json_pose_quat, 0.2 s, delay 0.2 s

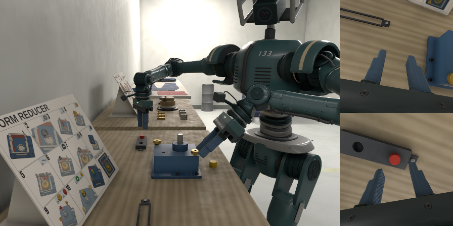R 374 -389 77, -1 -1 -100, 0 -100 1, 42. L 472 162 136, 61 -36 -71, -50 -86 0, 35. Base. Camera 958 761 392, -52 -83 -20, -85 53 1
{"right": {"position": [0.374, -0.389, 0.077], "rotation": [0.003, 1.000, -0.002, -0.003], "gripper": 0.042}, "left": {"position": [0.472, 0.162, 0.136], "rotation": [0.102, 0.891, -0.241, 0.370], "gripper": 0.035}, "base": [0.000, 0.000, 0.000]}

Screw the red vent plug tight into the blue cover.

{"right": {"position": [0.380, -0.387, 0.054], "rotation": [0.003, 1.000, -0.002, -0.002], "gripper": 0.031}, "left": {"rotation": [0.101, 0.891, -0.241, 0.371]}}
